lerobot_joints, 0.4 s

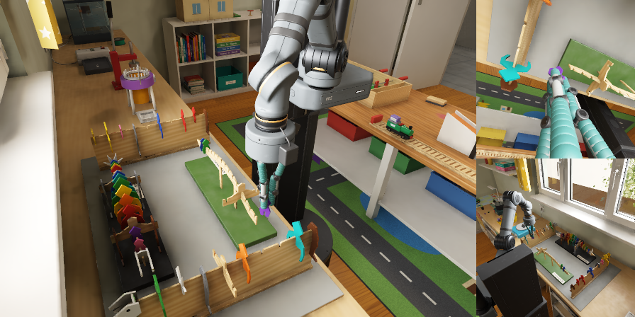R joints 36 19 36 100 -13 50 -43, 413 -403 206, 1 0 -100, -41 -91 0, 8. Torso joints 797. Base. Camera 898 -714 710, -74 37 -56, 44 90 0
{"j1.pos": 35.5, "j2.pos": 18.7, "j3.pos": 35.9, "j4.pos": 100.5, "j5.pos": -13.0, "j6.pos": 50.5, "j7.pos": -43.3, "grip.pos": 6, "t1.pos": 796.9, "forward.pos": 0.0, "left.pos": 0.0, "turn_left.pos": 0.0}

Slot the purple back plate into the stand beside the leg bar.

{"j1.pos": 42.5, "j2.pos": 16.9, "j3.pos": 29.4, "j4.pos": 113.8, "j5.pos": -11.4, "j6.pos": 43.0, "j7.pos": -75.7, "grip.pos": 0, "t1.pos": 796.9, "forward.pos": 0.0, "left.pos": 0.0, "turn_left.pos": 0.0}
